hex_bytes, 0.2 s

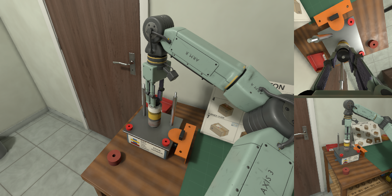R 33 317 442, 0 100 0, -78 0 -63, 33. Base. Head 22 35. Camera 544, 0 58 81, 100 0 0

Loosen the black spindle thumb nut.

7FC7FE805801808806C01800800800800800
